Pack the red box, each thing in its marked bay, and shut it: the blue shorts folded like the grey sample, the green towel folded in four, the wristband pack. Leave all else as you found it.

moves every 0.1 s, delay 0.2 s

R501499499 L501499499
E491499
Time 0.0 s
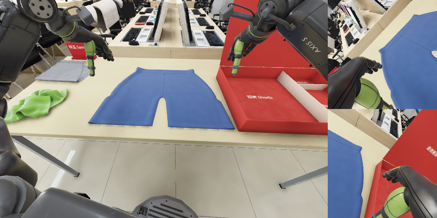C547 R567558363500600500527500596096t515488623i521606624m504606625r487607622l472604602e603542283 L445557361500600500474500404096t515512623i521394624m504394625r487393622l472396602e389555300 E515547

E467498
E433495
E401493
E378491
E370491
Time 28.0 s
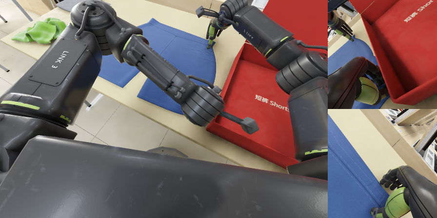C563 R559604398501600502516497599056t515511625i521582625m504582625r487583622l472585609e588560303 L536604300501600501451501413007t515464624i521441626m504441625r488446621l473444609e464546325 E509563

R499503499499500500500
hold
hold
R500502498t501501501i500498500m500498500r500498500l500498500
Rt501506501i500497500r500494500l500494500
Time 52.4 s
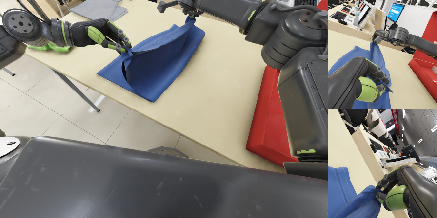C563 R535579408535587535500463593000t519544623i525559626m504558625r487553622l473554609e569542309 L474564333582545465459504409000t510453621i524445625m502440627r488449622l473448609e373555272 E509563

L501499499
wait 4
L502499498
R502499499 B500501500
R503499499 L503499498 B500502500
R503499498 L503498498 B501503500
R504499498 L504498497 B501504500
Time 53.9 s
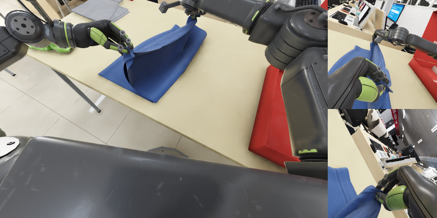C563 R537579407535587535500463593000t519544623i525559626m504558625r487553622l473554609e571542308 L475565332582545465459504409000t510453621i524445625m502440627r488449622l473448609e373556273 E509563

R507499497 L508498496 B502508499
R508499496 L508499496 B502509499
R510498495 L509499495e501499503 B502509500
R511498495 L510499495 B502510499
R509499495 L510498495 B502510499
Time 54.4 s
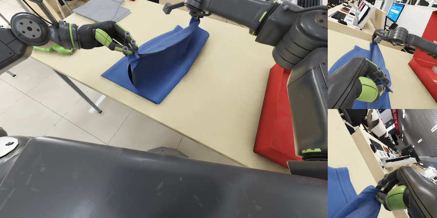C563 R541579405534587535500463593000t519544623i525559626m504558625r487553622l473554609e575542308 L479565331582545465459504409000t510453621i524445625m502440627r488450622l473448609e374557274 E509563

R511499495 L510499495 B503511499
R510499495 L511499495 B503512500
R512499496e510503497 L512499494 B503513499
R511499495e511503496 L512499494 B503513499
R513498494e513502495 L513498493500499500500 B503513499
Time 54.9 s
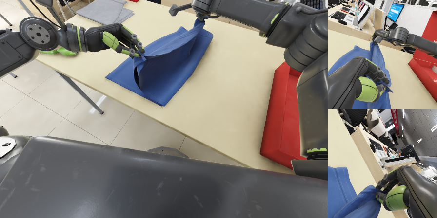C563 R546580403535587535500463593000t519544623i525559626m504558625r487553622l473554609e581542306 L484565328582546465459504409000t510453621i524445625m502440627r488450622l473448609e375558277 E509563

R513498494 L514498493 B503514499
R514500494 L514499494 B503514499
R513499494500499500500 L513499494 B503515499
R513499494 L514498494 B503515499
R514498494 L514499493 B504516499
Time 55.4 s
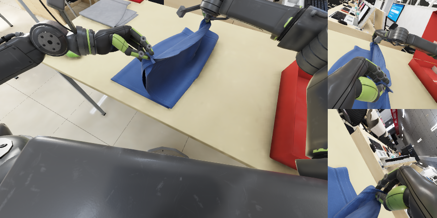C563 R552580401534587535500463593000t519544623i525559626m504558625r487553622l473554609e588542304 L491565326582546466459504409000t510453621i524445625m502440627r488449622l473448609e377560281 E509563

R514499494 L515499492 B504516499
R515499494 L515499493e506501511 B504516499
R515499493 L515499493 B503516499
R516498493 L516498492 B503516499
R516499493 L516499492499499499500 B504517498
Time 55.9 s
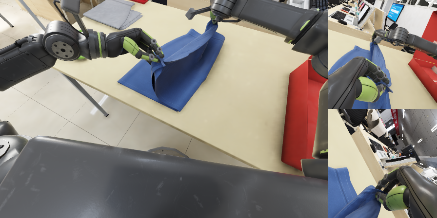C563 R559580398534587535499463593000t519544623i525559626m504558625r487553622l473554609e595542300 L499565322582546466460504409000t510453621i524445625m502440627r488450622l473448609e381561287 E509563

R515499494 L516499493 B504517498
R515499494 L515499494500500500500 B504517499
R514499493500499500500 L515499493 B504517499
R515499493 L516499492 B504517499
R516499494 L516499492 B504517499
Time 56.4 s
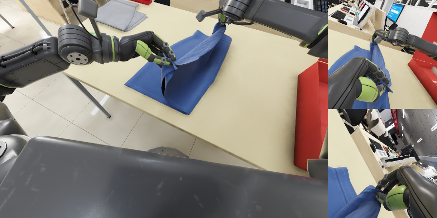C563 R567580395534587535499463593000t519544623i525559626m504558625r487553622l473554609e600542296 L506565319583545466460504408000t510453621i524445625m502440627r488450622l473448609e385565294 E509563

R515498494 L516499492 B504517499
R514499493 L515499493500499500500 B504517499
R515499493 L515499493e514505513 B504517499
R515499494 L515499493 B503517499
R514499494 L515499493 B503516498
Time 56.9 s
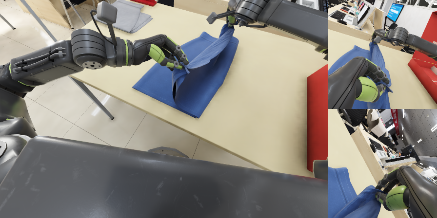C563 R575580391534587535498463593000t519544623i525559626m504558625r487553622l473554609e607542291 L515565315583545466460504408000t510453621i524445625m502440627r488450622l473448609e393569301 E509563

R514498493 L514498493 B504516499
R515498494500499500500 L515498493 B504516499
R514499495 L514499494 B504516499
R513499494 L514499494 B503515499
R513498494 L513499493499499500500 B503515499
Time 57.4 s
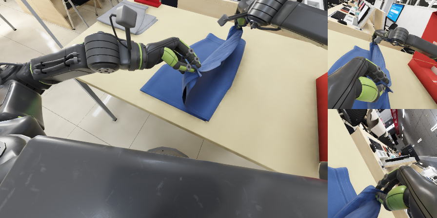C563 R583579388534587536498463593000t519544623i525559626m504558625r487553622l473554609e613542286 L523565312583546467461504408000t510453621i524445625m502440627r488450622l473448609e402572307 E509563

R512498494 L513499493 B503515499
R512498495 L513499493 B504515499
R511499495 L512499495 B504514499
R511499495 L511499495 B503513499
R511499495 L511499495 B503513499
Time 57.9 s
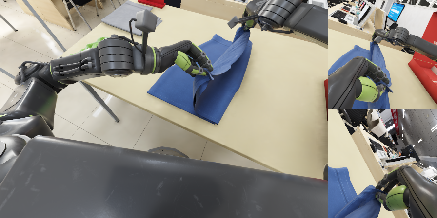C563 R589579386534587536497463593000t519544623i525559626m504558625r487553622l473554609e616543282 L530565310583545467461504408000t510453621i524445625m502440627r488450622l473448609e411576313 E509563

R511498495 L511499494 B503512499
R509498496 L510499495 B502512499
R509499496 L509499496 B502511499
R509498495 L508499495 B502511499
R508498496500499500500 L508499495 B503510499
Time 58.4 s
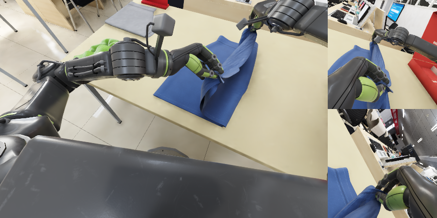C563 R596580383534587535497463593000t519544623i525559626m504558625r487553622l473554609e620543278 L537565307583545467461504408000t510453621i524445625m502440627r488450622l473448609e420578315 E509563

R508499497 L508499496 B502509500
R507499497 L507499496 B502508500
R506499496 L506498496 B502508499
R505498496 L506498496e507499503 B502508499
R504498498 L505499497e507499502 B501507500
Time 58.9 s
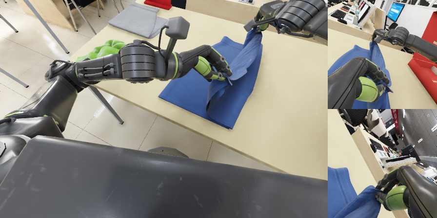C563 R601580382533587536497463593000t519544623i525559626m504558625r487553622l473554609e622543274 L541565305583545467461504408000t510453621i524445625m502440627r488450622l473448609e426579317 E509563

R503498498 L504499497e505501502 B501506500
R504499497 L503499497e505501501 B501505499
R504499498 L503499498e504501501 B501504499
R503499498 L502499498e504501501 B501503500
L501499498e502500501 B501503500
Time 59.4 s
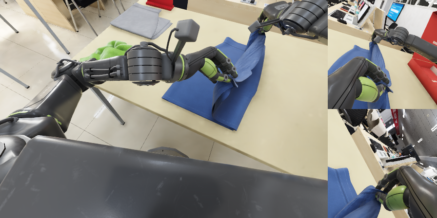C563 R603580381533587536497463593000t519544623i525559626m504558625r487553622l473554609e623543272 L545565304583546467461504408000t510453621i524445625m502440627r488450622l473448609e430579318 E509563

R500498499 L501499498e503501500
Le502500500 B500501500
R500498499
hold
hold
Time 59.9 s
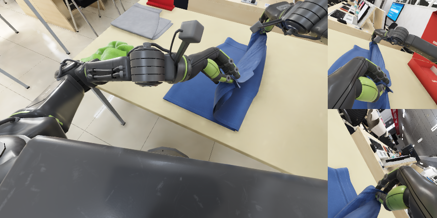C563 R604580380533587536497463593000t519544623i525559626m504558625r487553622l473554609e624543272 L546565303583545467461504408000t510453621i524445625m502440627r488450622l473448609e432580318 E509563

hold
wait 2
R498499500499501498500 L498500500
R497499500498501496500 L496501501
R495498501497502494500 L493502502499500499500
R493498502497503492500 L492503502499501498500
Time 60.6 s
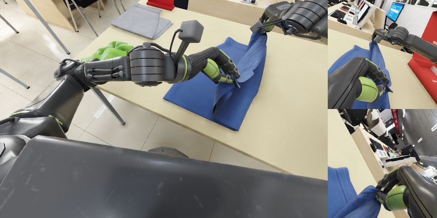C563 R604580380534587535497464593000t519544623i525559626m504558625r487553622l473554609e623543272 L546565303583546467461504408000t510453621i524445625m502440627r488450622l473448609e431580319 E509563

R492499503496503490500 L490505503499501498500
R492500504495504489500 L489505504499500498500
R492500504494504489500 L489506504499500498500
R491501504494504489500 L489507504499501498500
R492501504494504489500 L489507504498501498500
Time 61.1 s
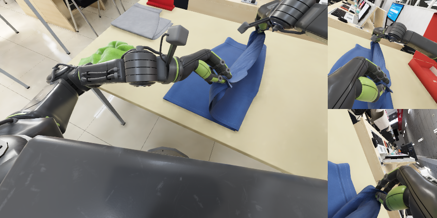C563 R602580382549583526497471596000t519544623i525559626m504558625r487553622l473554609e618541279 L542567305584543466461503408000t510453621i524445625m502440627r488450622l473448609e424582315 E509563

R492500504495504488500 L489507505
R492500504495504488500 L489508504499500498500
R492501504495504489500 L489508504
R492502504495504489500 L489508504499501498500
R492502504495504488500 L489509504498501498500
